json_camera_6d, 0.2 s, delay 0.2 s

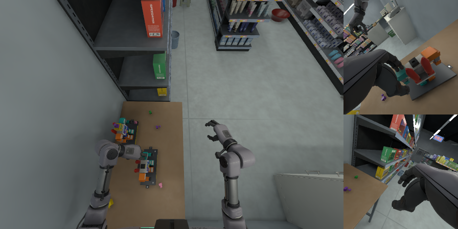R 215 95 667, -29 8 95, -7 -100 7, 50, tips 15 15 124, 23 79 125, 5 79 125, -11 40 66, -27 37 60. L -208 262 704, 2 44 90, -100 -3 3, 52, tips 15 -15 125, 23 -80 126, 5 -83 127, -11 -40 66, -27 -38 59. Base. Head 0 66. Camera 979, 0 -41 -91
{"right": {"position": [0.215, 0.095, 0.667], "rotation": [-0.953, 0.049, -0.298, -0.072, -0.995, 0.066], "gripper": 0.050, "thumb": [0.015, 0.015, 0.124], "index": [0.023, 0.079, 0.125], "middle": [0.005, 0.079, 0.125], "ring": [-0.011, 0.040, 0.066], "little": [-0.027, 0.037, 0.060]}, "left": {"position": [-0.208, 0.262, 0.704], "rotation": [-0.041, 0.898, -0.438, -0.999, -0.030, 0.032], "gripper": 0.052, "thumb": [0.015, -0.015, 0.125], "index": [0.023, -0.080, 0.126], "middle": [0.005, -0.083, 0.127], "ring": [-0.011, -0.040, 0.066], "little": [-0.027, -0.038, 0.059]}, "base": [0.000, 0.000, 0.000], "head": [0.001, 1.153]}

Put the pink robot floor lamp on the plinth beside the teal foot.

{"right": {"position": [0.215, 0.095, 0.667], "rotation": [-0.953, 0.050, -0.297, -0.072, -0.995, 0.066], "gripper": 0.050, "thumb": [0.015, 0.014, 0.124], "index": [0.023, 0.079, 0.125], "middle": [0.005, 0.079, 0.125], "ring": [-0.011, 0.040, 0.066], "little": [-0.027, 0.037, 0.060]}, "left": {"position": [-0.208, 0.258, 0.697], "rotation": [-0.041, 0.898, -0.437, -0.999, -0.035, 0.024], "gripper": 0.050, "thumb": [0.015, -0.015, 0.125], "index": [0.023, -0.079, 0.125], "middle": [0.005, -0.080, 0.125], "ring": [-0.011, -0.040, 0.066], "little": [-0.027, -0.038, 0.059]}, "base": [0.000, 0.000, 0.000], "head": [0.001, 1.153]}
